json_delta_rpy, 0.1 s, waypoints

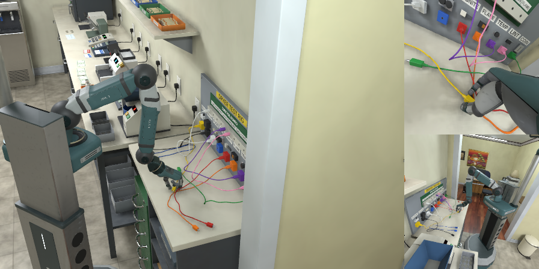R 346 -300 835, 17 8 -98, 44 -90 0, 13, tips 15 27 125, 15 66 126, 6 44 74. Base. Camera -946 -1194 2007, 75 44 -50, 50 -86 0

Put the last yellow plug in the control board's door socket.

{"arm": {"position": {"x": -3.9, "y": -1.3, "z": -1.1}, "rotation": {"roll": 0.0, "pitch": 0.1, "yaw": 0.0}, "thumb": {"thumb_x": -0.3, "thumb_y": 0.4, "thumb_z": -0.4}, "index": {"index_x": -0.3, "index_y": -0.2, "index_z": 0.0}, "middle": {"middle_x": -0.1, "middle_y": 0.1, "middle_z": 0.2}}}
